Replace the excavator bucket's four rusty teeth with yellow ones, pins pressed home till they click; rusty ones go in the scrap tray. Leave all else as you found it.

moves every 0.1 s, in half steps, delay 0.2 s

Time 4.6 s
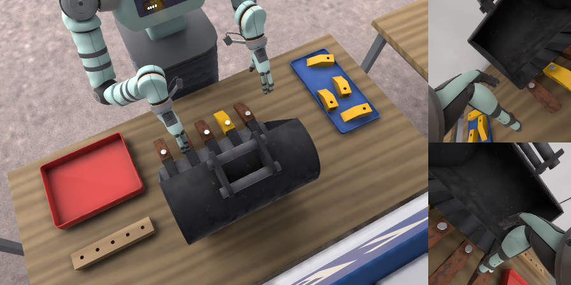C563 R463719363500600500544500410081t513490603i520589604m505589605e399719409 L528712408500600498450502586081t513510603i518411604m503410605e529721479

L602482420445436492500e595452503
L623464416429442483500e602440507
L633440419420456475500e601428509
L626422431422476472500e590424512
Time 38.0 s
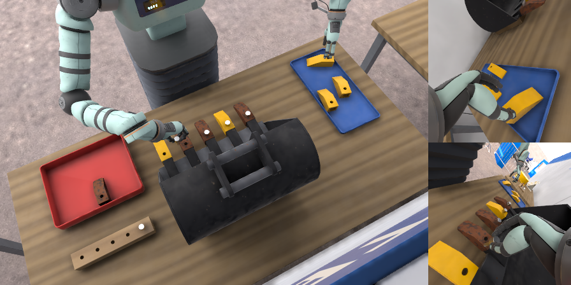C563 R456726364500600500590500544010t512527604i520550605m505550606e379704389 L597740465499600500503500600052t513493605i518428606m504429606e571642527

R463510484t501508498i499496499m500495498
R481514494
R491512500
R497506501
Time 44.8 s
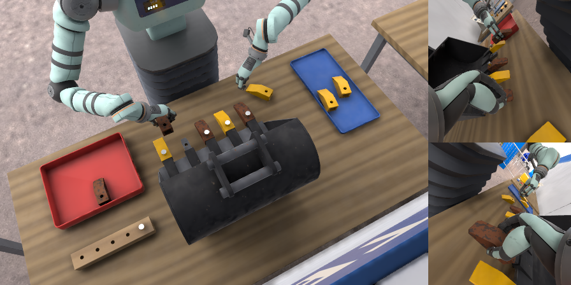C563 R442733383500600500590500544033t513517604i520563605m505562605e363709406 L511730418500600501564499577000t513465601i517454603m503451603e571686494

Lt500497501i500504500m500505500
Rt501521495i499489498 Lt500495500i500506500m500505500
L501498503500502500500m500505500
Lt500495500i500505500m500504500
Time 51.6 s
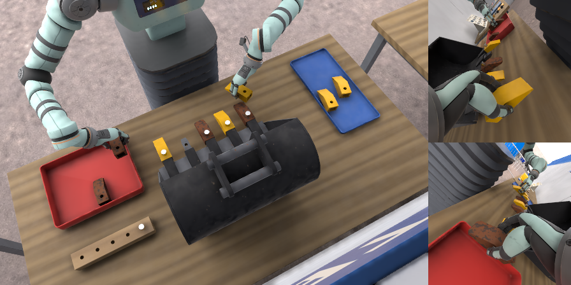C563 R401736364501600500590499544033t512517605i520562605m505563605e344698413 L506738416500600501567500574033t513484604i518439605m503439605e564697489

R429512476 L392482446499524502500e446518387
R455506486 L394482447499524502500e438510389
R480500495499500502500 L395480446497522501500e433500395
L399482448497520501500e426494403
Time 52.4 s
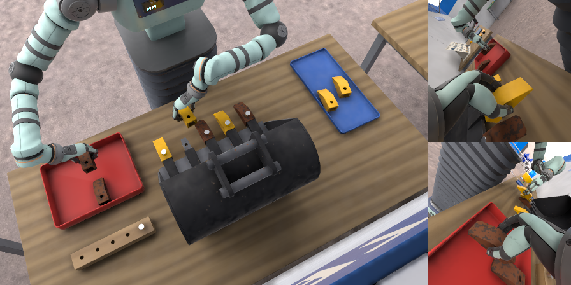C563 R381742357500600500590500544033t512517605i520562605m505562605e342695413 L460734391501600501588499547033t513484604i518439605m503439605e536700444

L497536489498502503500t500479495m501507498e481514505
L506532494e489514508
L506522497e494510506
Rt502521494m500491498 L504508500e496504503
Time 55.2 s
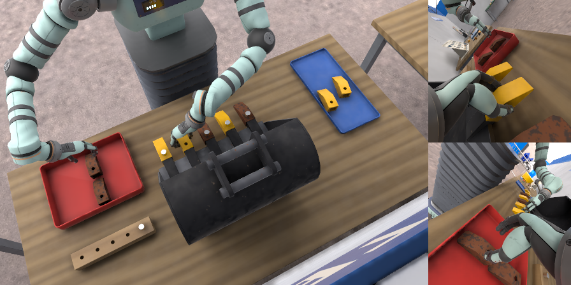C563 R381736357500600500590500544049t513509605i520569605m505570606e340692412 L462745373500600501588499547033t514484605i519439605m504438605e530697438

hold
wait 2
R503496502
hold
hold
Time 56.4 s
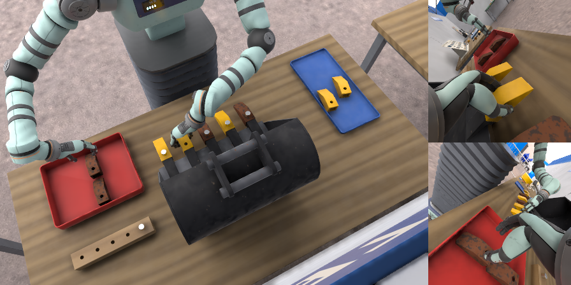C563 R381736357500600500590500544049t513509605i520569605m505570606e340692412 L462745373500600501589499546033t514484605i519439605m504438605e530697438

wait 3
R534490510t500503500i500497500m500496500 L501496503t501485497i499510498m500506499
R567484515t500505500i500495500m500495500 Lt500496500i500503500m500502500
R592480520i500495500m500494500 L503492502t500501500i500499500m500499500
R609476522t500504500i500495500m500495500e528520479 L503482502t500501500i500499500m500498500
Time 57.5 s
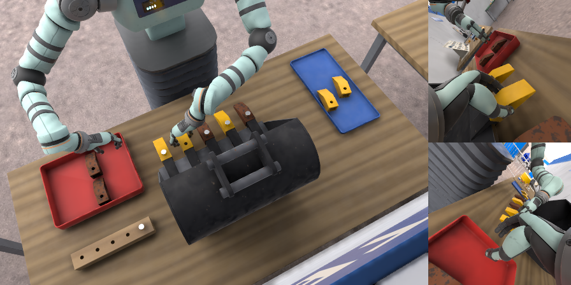C563 R410731362499600500590501544035t513515605i520562605m505562606e349698405 L462739374501600500589499546038t513486605i518437606m504436606e533694437

R621494525m500501500e572530465 L556468536502540501500
R623494526e578528468 L578486541500554500500i499497500
R621496525e584526469 L588494543502560501500t499501500
R621496525e589522472 L592496545503562499500
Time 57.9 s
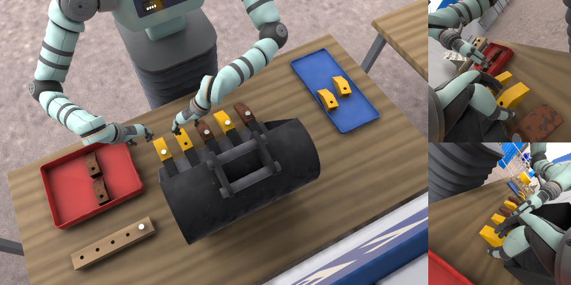C563 R436730368499600500590500544031t513518605i520561605m505561605e364704397 L471731380501600499597499524051t513493604i518429605m504429605e544688439

R621496525e595518478 L592496545503562499500
R617496525e597514483 L590496544503562499500m499500500
R613498524e595510489 L590498544502564501500
R600504522e587508496 L592498545503564499500
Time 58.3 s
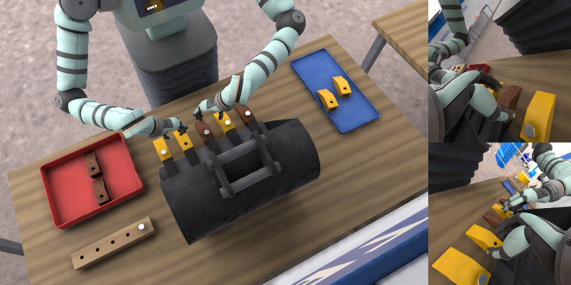C563 R463730373499600501590500544032t513517605i520561605m505561605e385707392 L491730390501600499598499478052t512493604i518429606m504429605e555679442

R573512518 L592496545503562499500
R544518511 L590496544503562499500
R518518505 L588496543501562498500
R503514504 L588496543501562498500
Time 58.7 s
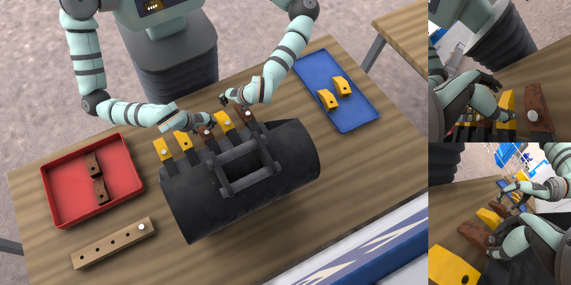C563 R482732377499600501590500544032t513517605i520561605m505561605e400709392 L511730400500600499576499435052t512493604i518429606m503429605e562668444

L590496544503562499500
L590498544503562499500
L591500542501562498500
L593502539502562497500
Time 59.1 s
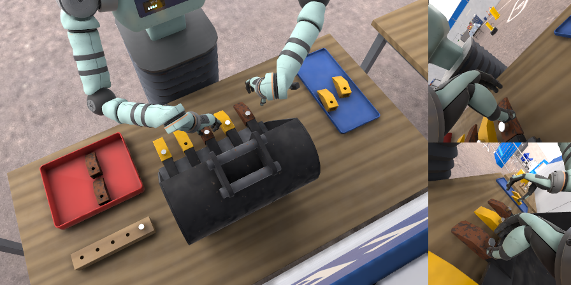C563 R484735377500600500590500544032t513517605i520561605m505561605e400710393 L531730409499600499538499408052t512493604i518429606m503429605e566657447

L593506534502562497500
R497498501 L595508531501564498500
L594510528501564498500
L594510528501562498500
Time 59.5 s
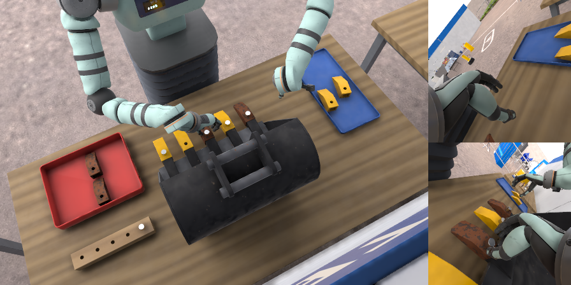C563 R484735377500600500590500544032t513517605i520561605m505561605e400710393 L552731417499600499492499400052t512493604i518429606m503429605e570648451

L594510528501562498500
L595510526499564497500
L597510527499564497500
L594510528501562498500
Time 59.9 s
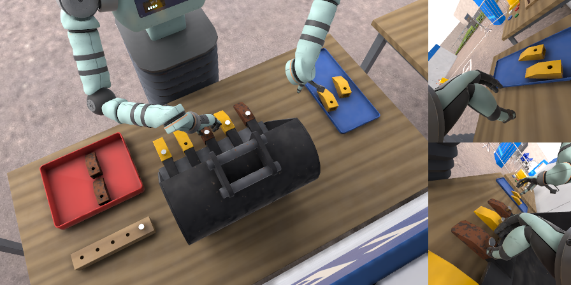C563 R484735377500600500590500544032t513517605i520561605m505561605e400710393 L573734422499600500447499415052t512493604i518429606m503429605e573643459

L594512528499562497500
L594512528499562497500
L593510527499560497500
L585508525499556497500
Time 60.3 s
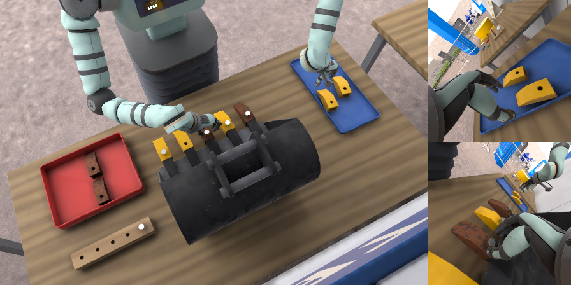C563 R484735377500600500590500544032t513517605i520561605m505561605e400710393 L594737428499600500414499449052t512493604i518429606m503429605e577641470

L563504519499542497500
L540502515500528500500
L518500508500514500500
hold
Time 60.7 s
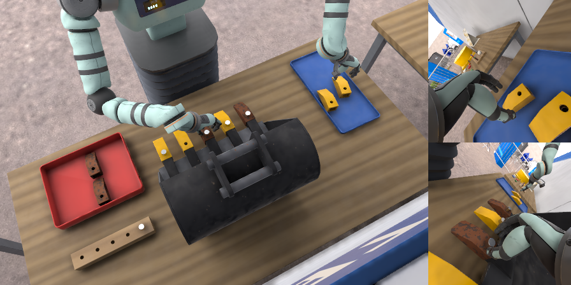C563 R484735377500600500590500544032t513517605i520561605m505561605e400710393 L611740433500600500401500483052t512493604i518429606m503429605e579641479

hold
hold
hold
hold
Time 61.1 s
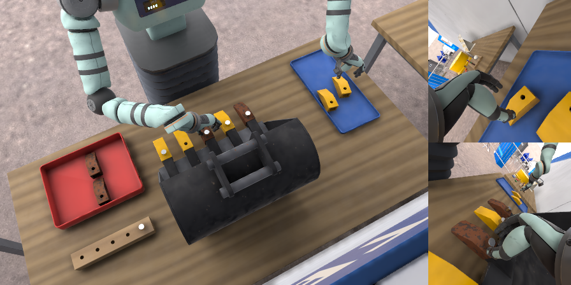C563 R484735377500600500590500544032t513517605i520561605m505561605e400710393 L612740433500600500401500487052t512493604i518429606m503429605e579641480

R497496501
R496496500
hold
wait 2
R496504503t500506500i500495500m500495500
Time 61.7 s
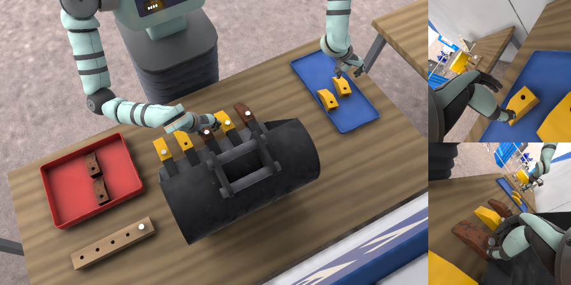C563 R483735377500600500590500544032t513517605i520561605m505561605e400710393 L612740433500600500401500487052t512493604i518429606m503429605e579641480

R495510502
R495510502t500505500i500495500m500495500
R495508502t500505500i500495500m500495500
R496506500t500504500i500495500m500495500
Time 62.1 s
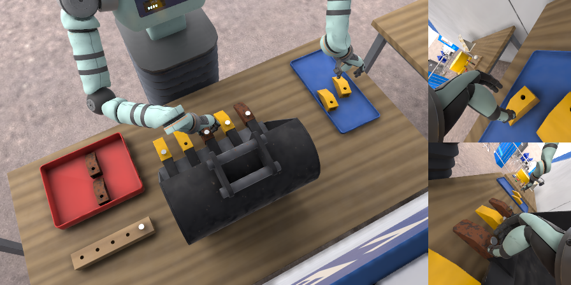C563 R483737377500600500590500544022t513522605i520557605m505557605e399710394 L612740433500600500401500487052t512493604i518429606m503429605e579641480

R497502501t500505500i500495500m500495500
Rt500505500i500495500m500495500
Rt499500500i500500499m500497500
Rt501511496i499495498m500496498
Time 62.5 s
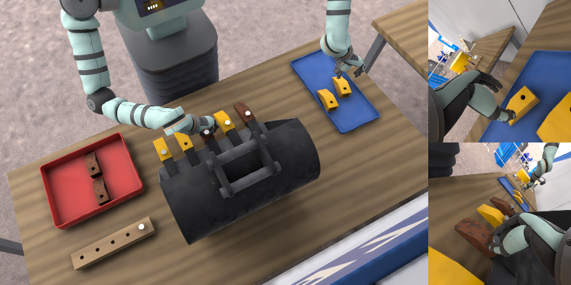C563 R483738377500600500590500544013t513526605i520552606m505551606e399711394 L612740433500600500401500487052t512493604i518429606m503429605e579641480

Rt502521491i498490496m499491495
Rt502522491
Rt502519493
hold
R497494501
R497488501
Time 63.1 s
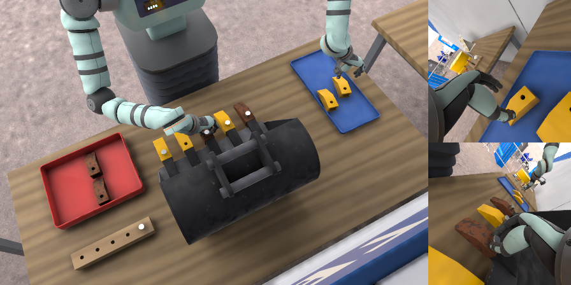C563 R483738377500600500590500544010t512528604i520551605m505550605e399711394 L612740433500600500401500487052t512493604i518429606m503429605e579641480

R497482501t503519492i498490496
R499478502t503522491i498488496m500490495 L497494501
R498474503t503524489i498486495m500489494
R496476503t503525488i497485494
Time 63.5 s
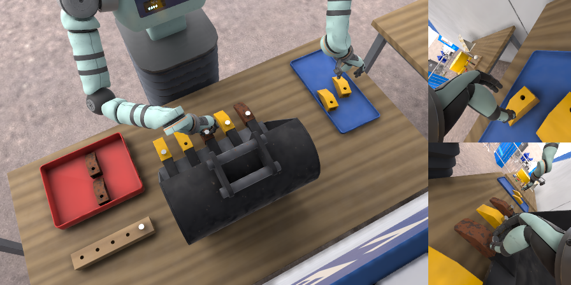C563 R483737377500600500590500544009t513529604i520552605m504550605e399710394 L612740433500600501401500487052t512493604i518429606m503429605e579641480

R497480501i497485494
hold
hold
R496492503
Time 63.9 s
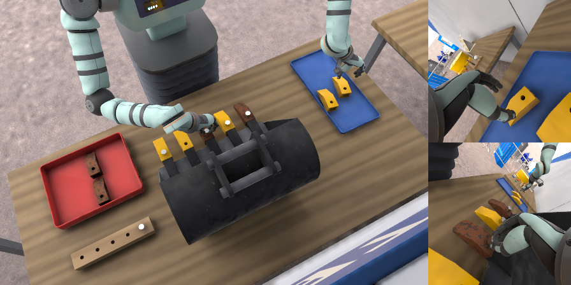C563 R483734377500600500590500544009t513529604i520552605m505550605e399709393 L612740433500600500401500487052t512493604i518429606m503429605e579641480

hold
R497494501t503522490i497487495m500490495
R497484501t503518493i497489496m500492496
R493472501t503516494i498490496m500493497e502494492
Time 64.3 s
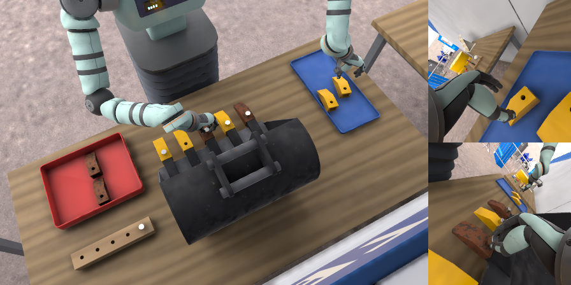C563 R483734377500600500590500544009t512530604i520552605m505550605e399709392 L612740433500600500401500487052t512493604i518429606m503429605e579641480

R484466496t502514495i498490497m500494497
R474468490t501508498i499493498m500497499
R456478480t501507498
R441488474m500498499
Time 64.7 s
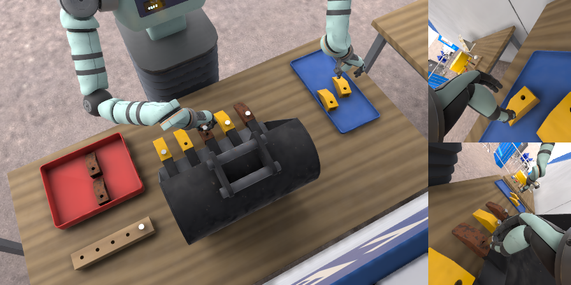C563 R480728376500600500590500544010t513529604i520552606m505550605e397707390 L612740433500600500401500487052t512493604i518429606m503429605e579641480

R438498472
R445504476t501509497i498492497m500497499e465498505
R462508486
R479510493
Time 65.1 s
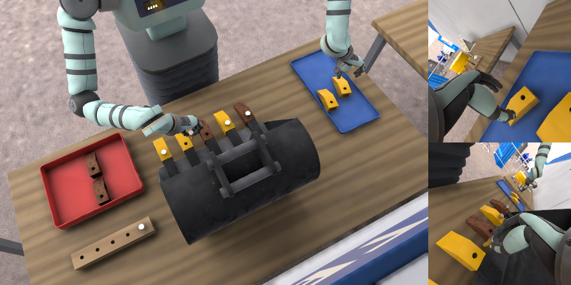C563 R468727370500600500590499544010t513528604i520552606m505550605e387705389 L612740433500600500401500487052t512493604i518429606m503429605e579641480

R490510497t501510497i499493498
R496506500
R497502501
hold
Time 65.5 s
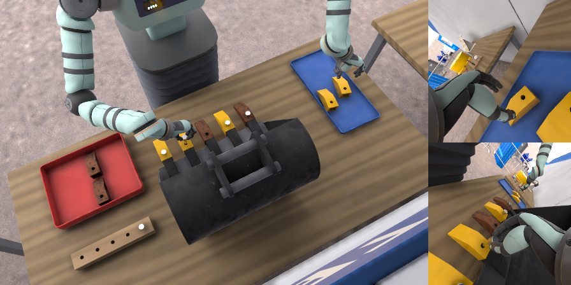C563 R465730368500600500590500544010t513528604i520552605m505550605e385706390 L612740433500600500401500487052t512493604i518429606m503429605e579641480

hold
R499496502
hold
R500500500499500497500
R498504499498500495500
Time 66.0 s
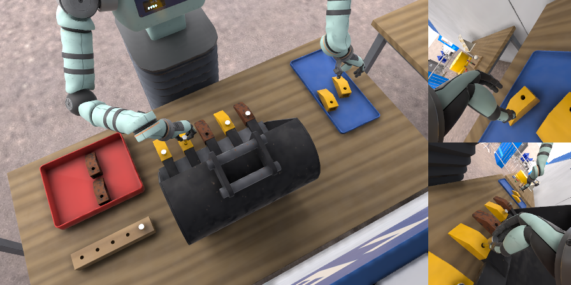C563 R465730368500600500590500544010t513528604i520552605m505550605e385706390 L612740433500600500401500487052t512493604i518429606m503429605e579641480

R498506499
R499506502
R499504502
R497504501
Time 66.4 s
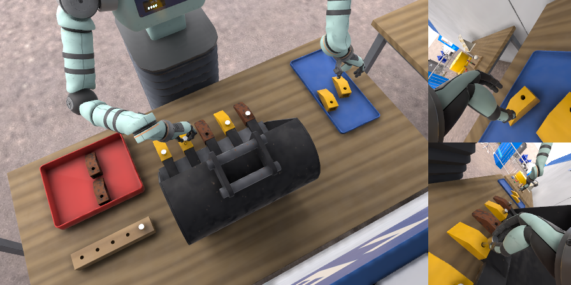C563 R465732368502600500590498544010t513528604i520552605m505550605e385707392 L612740433500600500401500487052t512493604i518429606m503429605e579641480

R497502501501500498500t502511496i498492497
hold
hold
R499504502t502516494i498489496m500494497
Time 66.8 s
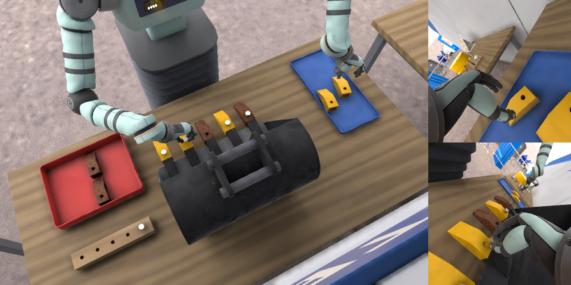C563 R465732368503600500590497544010t513528604i520552605m505550605e385708392 L612740433500600500401500487052t512493604i518429606m503429605e579641480

R499510502t503520492i498487495m500492496
R497516501
R497522501
R499522502i498486495
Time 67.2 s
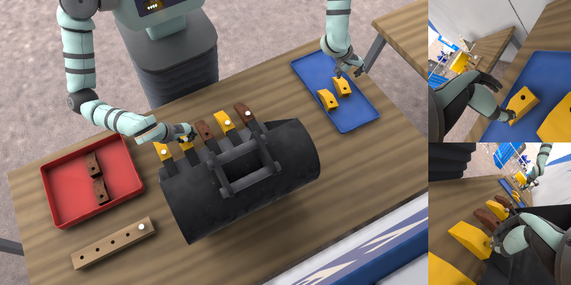C563 R465734368503600500590497544009t513529604i520552605m505549604e385709393 L612740433500600500401500487052t512493604i518429606m503429605e579641480

R499526502
R497528501
R497522501
R499514502
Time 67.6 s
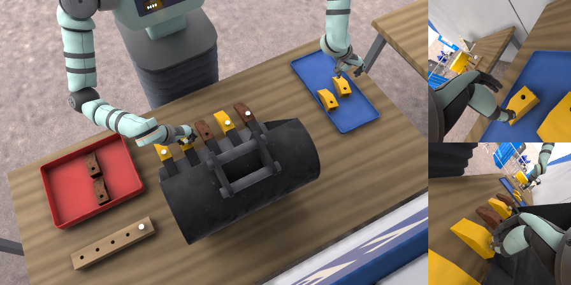C563 R465738368503600500590497544009t512528604i521550605m505549604e386710395 L612740433500600500401500487052t512493604i518429606m503429605e579641480

Rt503521492i497490497m500493497
R499512502
hold
Rt502516494i498492497m500495498 L500500500
R499510502t501506498i500497499m500498499 L497518501
R499506502t500499500i501500500m500501500 L497538501500502500500
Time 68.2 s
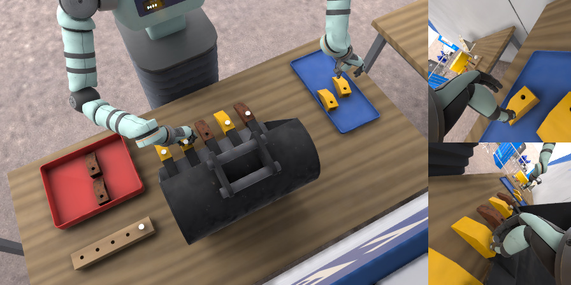C563 R465738368503600500590497544009t512528604i520551605m505548604e386710395 L612740433500600500401500487052t512493604i518429606m503429605e579641480

R499498502t500499500i500501500m500502500e504504505 L497550501
R500484504t500499500i500502500m500503500 L496554503
R504468509t500499500i499503500m500503500 L496544503
R514458517t501496500i500506500m500506501 L499528502t500497500i500502500m500503500
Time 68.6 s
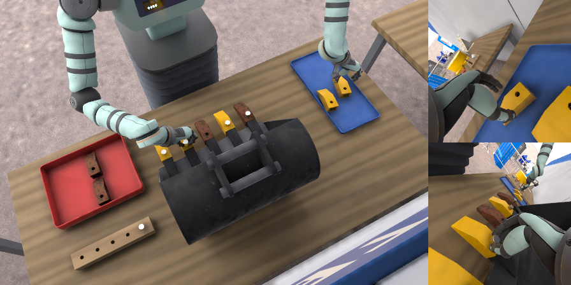C563 R466738368503600500590497544013t511525604i521552605m505550603e386710395 L612750433499600501401499488052t512493604i518429606m503429605e579649476

R536466538499500502500t501489500i500511500m500512501 L499512502t500494500i500504500m500505500
R555484556500500504500t501485500i500515500m500516501e541506500 L496504503i500504500
R557510557t501487500i500513500m500515501e547518515 Lt500495500i500504500m500505500
R547532547e538522526 Lt500496500i500505500m500505500
